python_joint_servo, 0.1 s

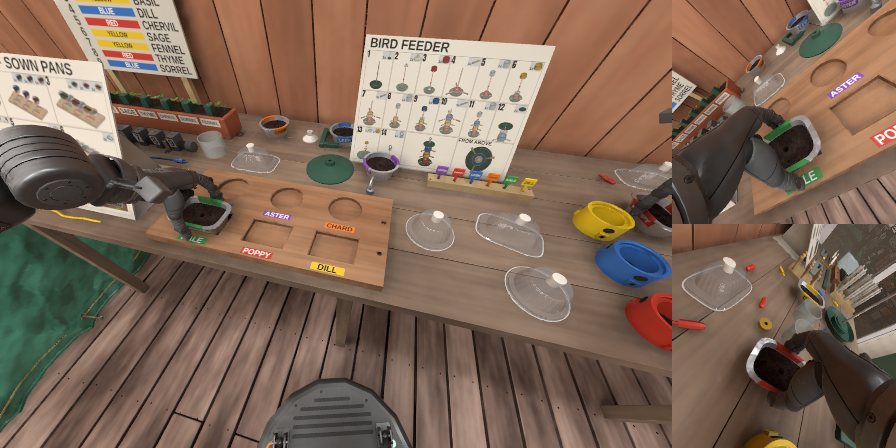R joints 119 69 -111 55 60 -89 88, 472 -730 34, 0 0 -100, -24 -97 0, 63, tips 15 10 124, 24 89 125, 7 86 125, -10 40 59, -21 40 54. L joints 109 71 -89 122 73 -63 38, 498 257 45, 3 -1 -100, -95 29 -3, 88, tips 15 5 124, 24 -98 125, 6 -98 125, -10 -40 64, -21 -39 58. Torso joints 162. Base. Camera 175 -5 395, 63 -3 -77, -4 -100 1
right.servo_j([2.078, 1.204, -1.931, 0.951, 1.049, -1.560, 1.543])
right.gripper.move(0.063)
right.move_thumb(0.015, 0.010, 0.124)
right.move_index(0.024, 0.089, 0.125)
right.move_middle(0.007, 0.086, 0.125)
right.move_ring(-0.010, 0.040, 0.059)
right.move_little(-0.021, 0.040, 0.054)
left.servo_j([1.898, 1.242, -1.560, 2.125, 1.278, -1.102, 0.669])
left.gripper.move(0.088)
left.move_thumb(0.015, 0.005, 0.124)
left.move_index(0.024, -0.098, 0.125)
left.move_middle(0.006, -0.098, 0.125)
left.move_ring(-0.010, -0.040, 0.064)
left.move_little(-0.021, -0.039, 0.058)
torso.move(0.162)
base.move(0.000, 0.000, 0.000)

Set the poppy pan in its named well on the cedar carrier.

right.servo_j([2.086, 1.203, -1.930, 0.950, 1.046, -1.567, 1.537])
right.gripper.move(0.049)
right.move_thumb(0.015, 0.021, 0.123)
right.move_index(0.023, 0.084, 0.126)
right.move_middle(0.006, 0.080, 0.124)
right.move_ring(-0.010, 0.041, 0.058)
right.move_little(-0.021, 0.040, 0.053)
left.servo_j([1.904, 1.240, -1.556, 2.124, 1.285, -1.109, 0.668])
left.move_middle(0.006, -0.099, 0.125)
left.move_ring(-0.010, -0.040, 0.066)
left.move_little(-0.021, -0.039, 0.059)
